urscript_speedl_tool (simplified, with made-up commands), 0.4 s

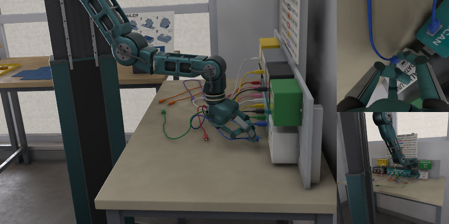R 206 519 1197, 66 75 -8, 75 -66 -6, 26, tips 0 29 107, 17 10 153, -14 8 150. Base. Camera 554, -2 33 94, 100 7 0

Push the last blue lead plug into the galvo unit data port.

speedl(in_tool([0.011, 0.008, 0.011, -0.01, 0.07, -0.09]), a=5)
rq_move(235)
set_thumb([0.000, 0.000, 0.000])
set_index([0.000, 0.000, 0.000])
set_middle([0.000, 0.000, 0.000])
set_base([0.000, 0.000, 0.000])
